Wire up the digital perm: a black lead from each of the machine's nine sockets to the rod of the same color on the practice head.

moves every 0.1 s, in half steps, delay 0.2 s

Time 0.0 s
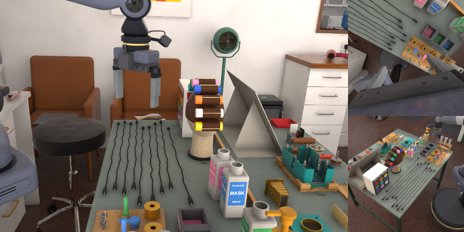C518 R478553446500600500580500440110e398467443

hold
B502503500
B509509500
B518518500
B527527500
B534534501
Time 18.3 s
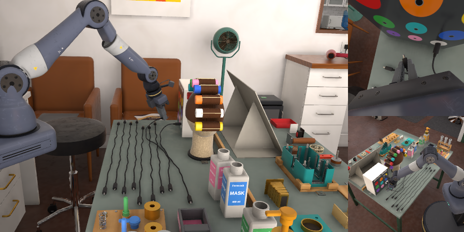C518 R492618602533592521552500415012e426504553

R518504495500538500500
R514504499500536500500
R508500500500524500500
hold
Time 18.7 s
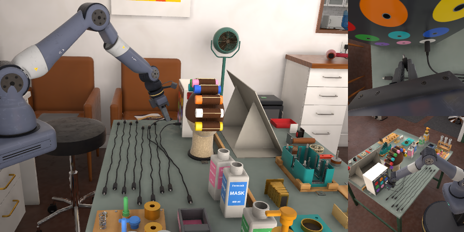C518 R496619601538592510525500403012e426507555

hold
hold
R513498504501516499500
R525500509501528499500
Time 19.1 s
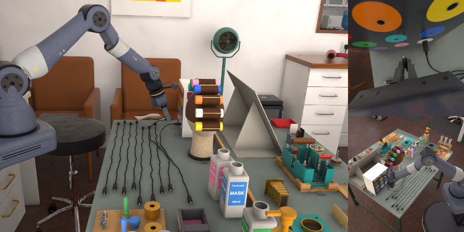C518 R497619601538592509522500402012e426507556

R526500507500520500500
R523498502
R520496499
R517498499
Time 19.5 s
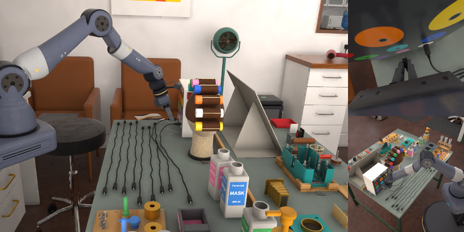C518 R502619603539592504510500401012e428512558

R516498501
R520498502
R526498502
R528498501501500496500
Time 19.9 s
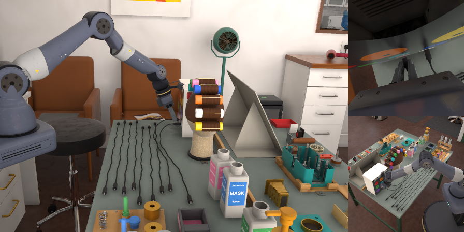C518 R504619603538592504510500401012e429514558

hold
hold
R508498500
R499498499501500496510
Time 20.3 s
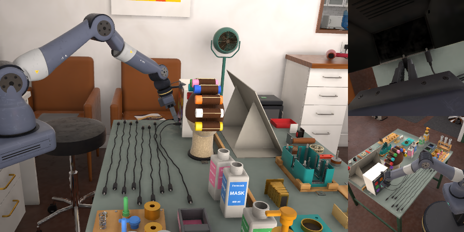C518 R505619603537593503510500400012e430515558

R497498497501500496507
hold
hold
R497494500
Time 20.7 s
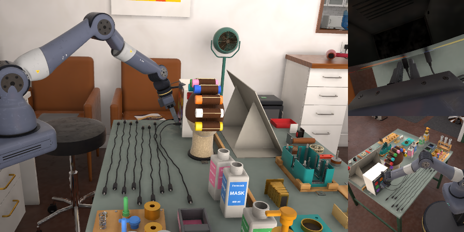C518 R505619603539592504510500400019e430514557

R490478499
R486464498500498500500
R483464498500484500500
R481478497500470500500
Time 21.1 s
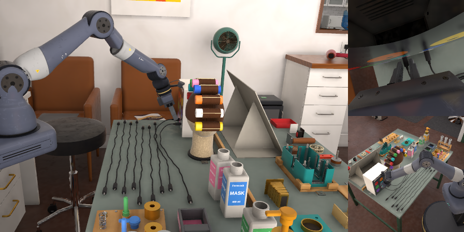C518 R503614603540592505512500401019e428511557

R477484495500464500500
R472486499500464500500
R466488499500464500500
R462492500500462500500
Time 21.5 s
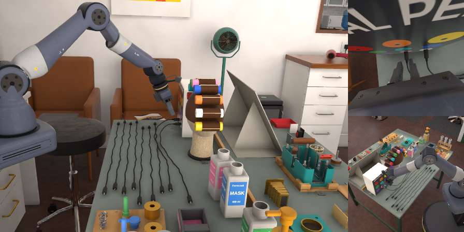C518 R498611603537592515538500407019e425504553

R459496501500462500500
R455502499499464501500
R455506499500464503500
R456508501501462501500
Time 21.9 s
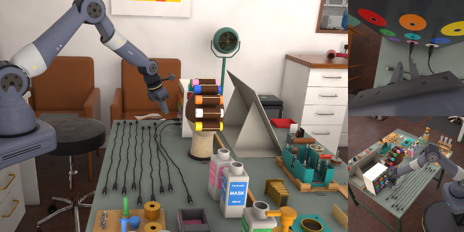C518 R489611603531592524562500421019e422499551

R459508501500462500500
R460510502500462500500
R463512502500462500500
R470514500500464500500
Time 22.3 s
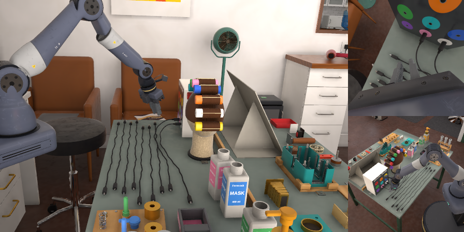C518 R481613604524592531579500439019e421497549

R473516500500462500500
R477518501500462500500
R483518501500462500500
R490518499500462500500
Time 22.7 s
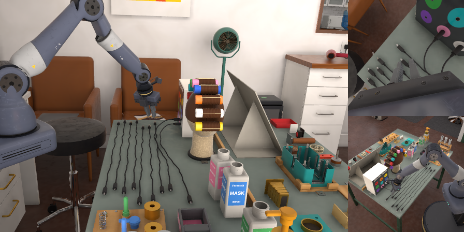C518 R475617604513592537594500466019e423498549

R494518497500462500500
R497516497501466501500
R499508499501478501500
R499502499500492500500
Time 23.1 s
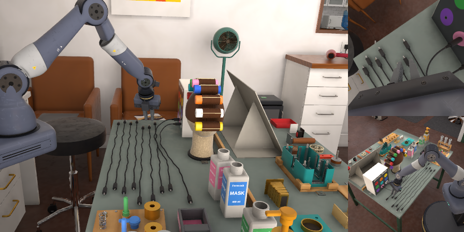C518 R474621604503592539600501491019e427502549

hold
hold
R500518500500484500500
R500538500499470499500
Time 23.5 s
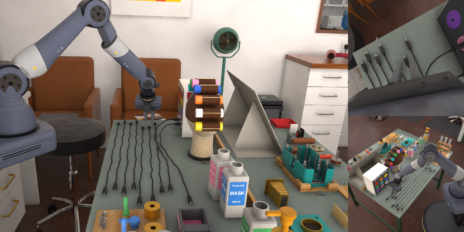C518 R474622604502592539600500494019e427503549

R500540500500476500500
R499528499501488499500
R499516499
R499506499500498500500
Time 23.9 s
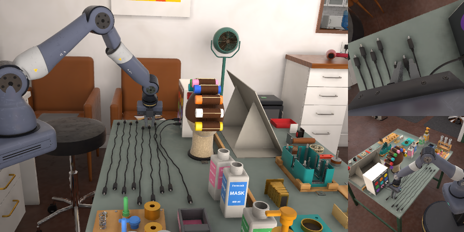C518 R474629604497592539600500509019e431509550

hold
hold
hold
R499498499500500500481
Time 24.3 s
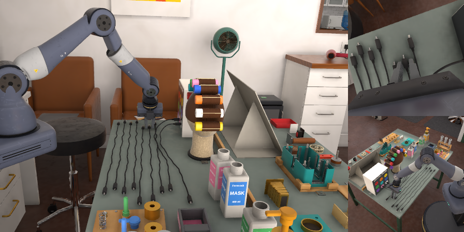C518 R474630604496592539600500510019e432510551

hold
hold
hold
hold
hold
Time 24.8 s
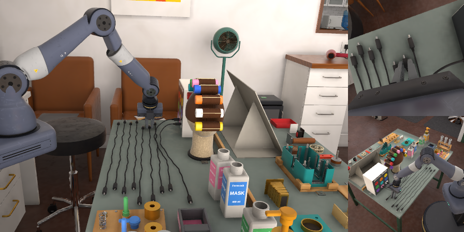C518 R474630604496592539599500510012e432510551

R499488499500516500500
R499476499500532500500
R500468497501538499500
R503464494501538499500
R505458491500538500500
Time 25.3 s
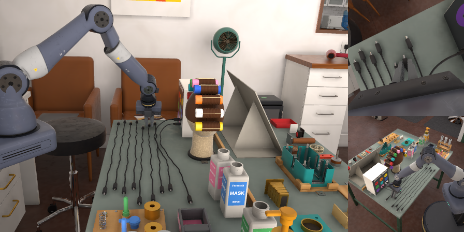C518 R474626604504592539600500491012e429505550

R508452488500538500500
R512450484500538500500
R517450478500538500500
R524456473500536500500
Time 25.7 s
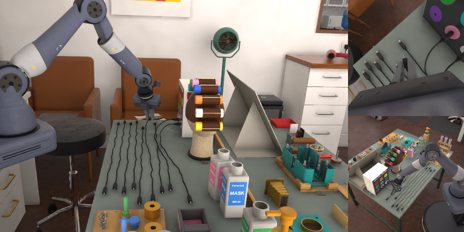C518 R476616602515592537593500463012e423497548

R528460469500538500500
R532468464500538500500
R534476463500538500500
R536484463500538500500
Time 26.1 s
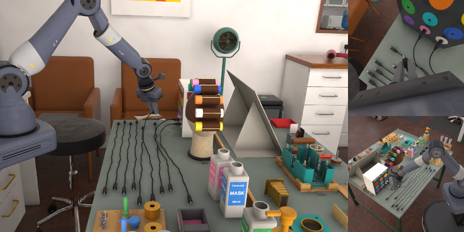C518 R483607595525592530577500436012e420492544

R535488467500538500500
R534492471500538500500
R533496476500540500500
R530500481500538500500
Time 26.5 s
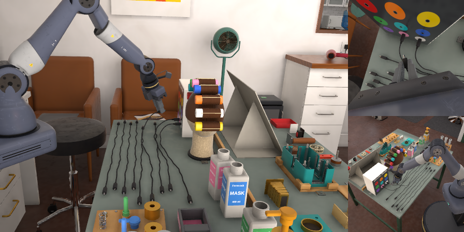C518 R490605589532592523559500419012e421492542

R529500489500538500500
R525502496500538500500
R521504500500536500500
R511502499500524500500
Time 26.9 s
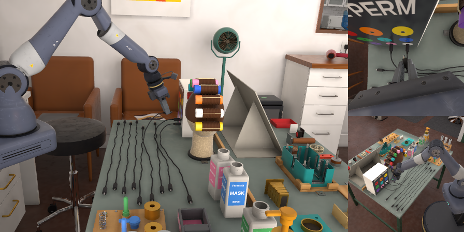C518 R496606586537592513534500406012e423494544

hold
hold
hold
hold
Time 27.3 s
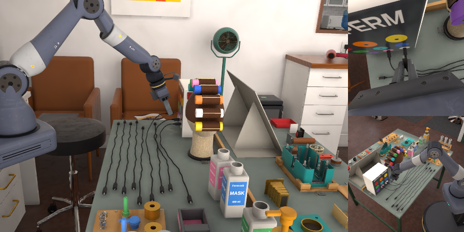C518 R498606586538592509524500403012e423496545

R514498505500516500500
R529498507500528500500
R530500506500522500500
R523498502
R518496500
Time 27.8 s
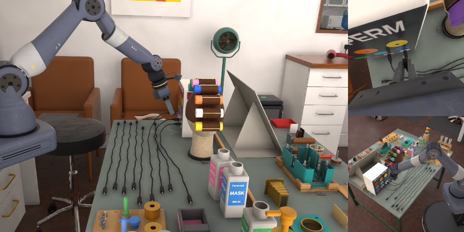C518 R502606588539592504511500401012e425499547

R517498499
R518496500
R520498502
R523498502
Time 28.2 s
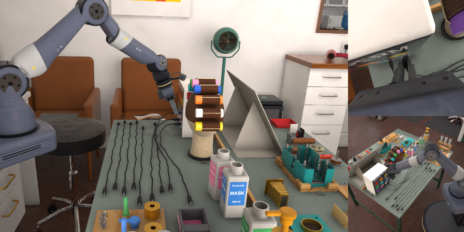C518 R506606588538592504510500400012e427501547

R526498502
R523496502
hold
hold
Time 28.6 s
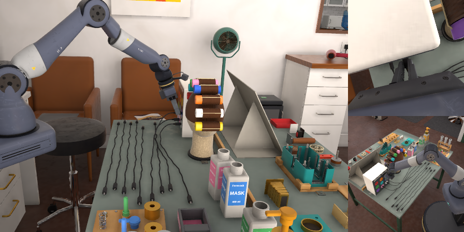C518 R507606588537593503510500400012e428503548

R510498501
R500498500501500493510
R499498499501500496507
hold
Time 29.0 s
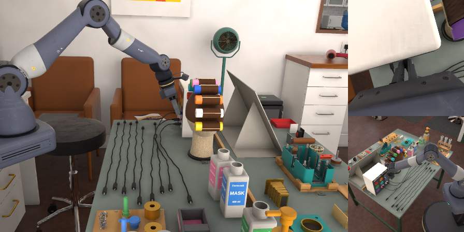C518 R507606588538593504510500400013e428502547

hold
R496494499
R490478499
R486462498501496499500
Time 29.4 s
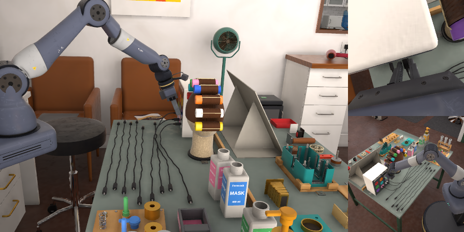C518 R507606588539592504510500400019e427502547

R479464500501484499500
R475476501500470500500
R471486511497464500500
R469490523500464500500
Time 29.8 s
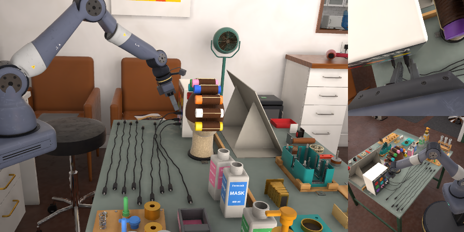C518 R503599589538592509521500402019e423496545

R463500534500464500500
R467506540500462500500
R468516541500462500500
R467522540500464500500
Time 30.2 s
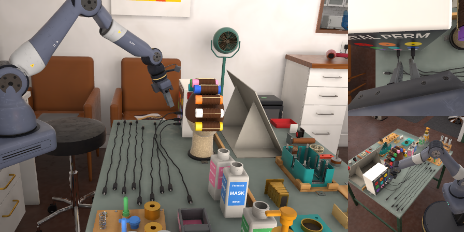C518 R496599595535592518547499412019e421493545

R467526540500464500500
R469528540500464500500
R471530538501462501500
R469528537501462501500
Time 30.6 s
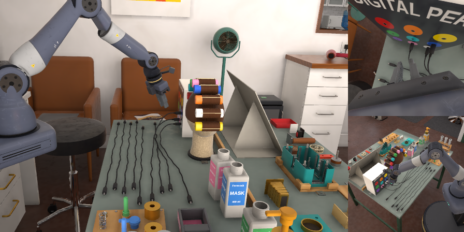C518 R490604603530592526567499426019e421496549

R472528534500462500500
R475528531500464500500
R479528527500464500500
R481526521500462500500
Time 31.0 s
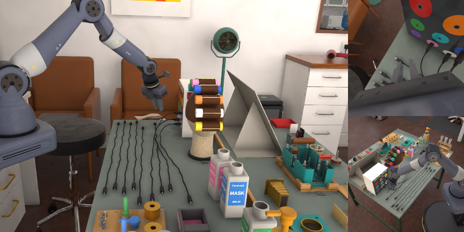C518 R484611611521592533585499447019e423501552

R485526516500462500500
R491526510503462500500
R493526505503462500500
R497520500500466500500
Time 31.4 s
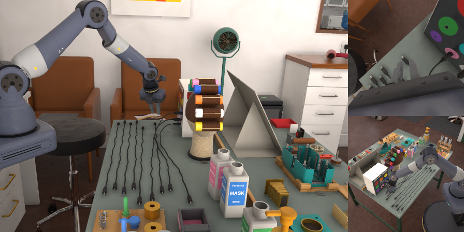C518 R480618616509592538597500476019e426506555

R499510499500480500500
R501502499500492500500
hold
R499498499
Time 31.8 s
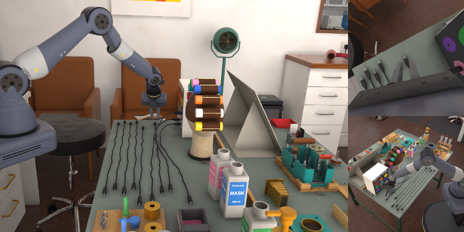C518 R480621617503592539600500493019e429510555

R499502499500498500500
R499520499500484500500
R499538499500472500500
R499540499500476500500
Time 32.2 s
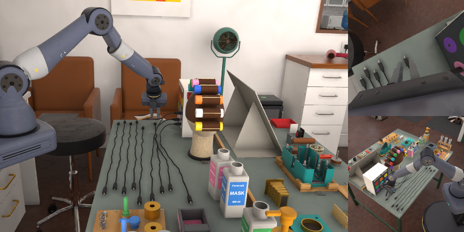C518 R480622617502592539600500495019e430511555

R499530499500488500500
R499516499
hold
R500500497501500499500
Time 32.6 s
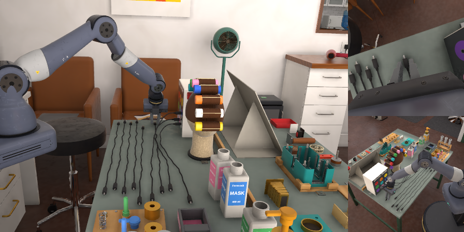C518 R480630616496592538600500509019e433517556

R500498497501500499481
R499498499
hold
hold
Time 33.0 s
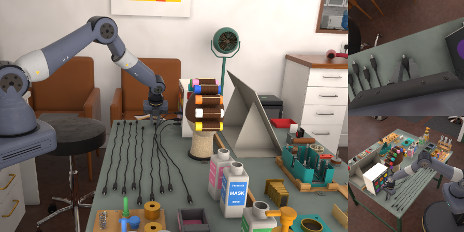C518 R480630616497592539600500509014e433517556

hold
hold
R499492499500514500500
R499486499500530500500
R499480499500538500500
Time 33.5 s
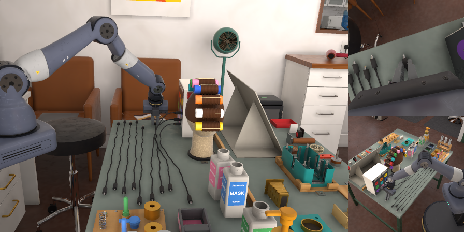C518 R480630616497592539600500508012e432516556

R500478500500538500500
R501476499500538500500
R501474499500538500500
R504474498500538500500
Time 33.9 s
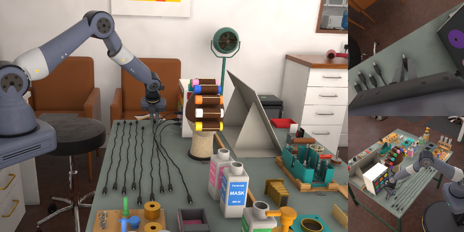C518 R480626616508592538598500481012e428511556

R510472498500538500500
R517476496500538500500
R522482496501538499500
R525488496501538499500
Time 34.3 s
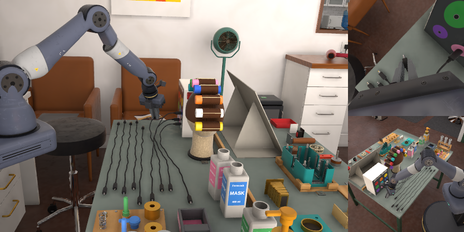C518 R482620616519592534587500451012e425506556

R525488496500538500500
R524490497500538500500
R523494499500538500500
R523500499500538500500
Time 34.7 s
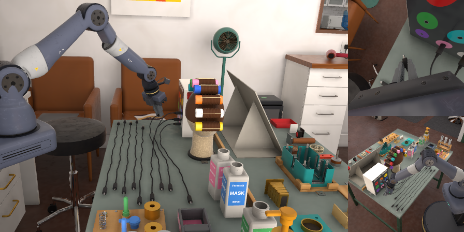C518 R487618616528592528572500431012e424507558

R523500499500540500500
R518500500501538499500
R514502499501538499500
R514502499500538500500
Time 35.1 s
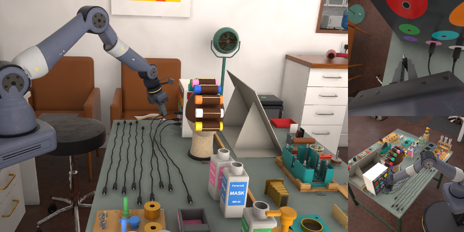C518 R492618616534592519550500413012e424510560

R511502499500536500500
R507502498500522500500
hold
hold
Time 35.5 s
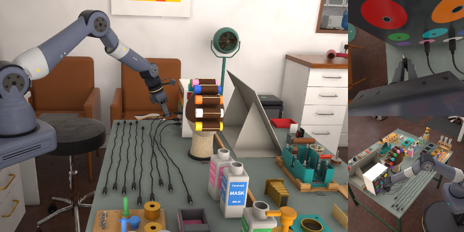C518 R495619616539592510525500403012e424513563

hold
R513498504500516500500
R526498507501530501500
R527500506500522500500
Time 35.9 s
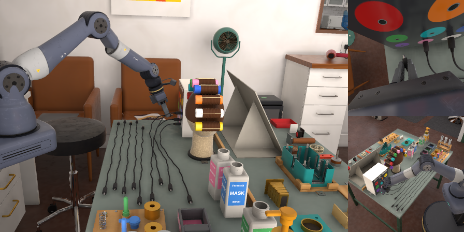C518 R496619617539592508520500402012e425515564

R523498502500508500500
R520496502
R518498500
R517500499
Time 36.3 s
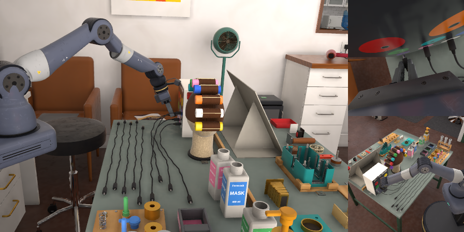C518 R502619618539592504510500400012e427520565

R520500499
R524498500
R528498501
hold
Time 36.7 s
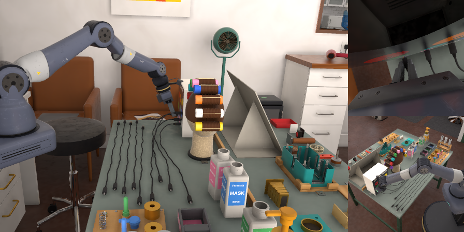C518 R504619618537593503510499400012e428523565

hold
hold
R508498500
R499498499503500494510
R497498497501500496507
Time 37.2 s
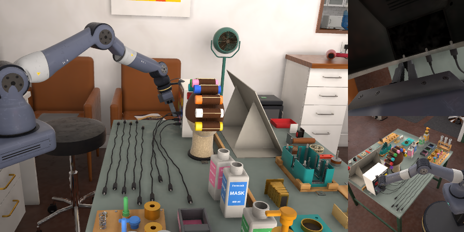C518 R504619618537593503510500400012e428523565

R497498497
hold
R497494497
R491478498
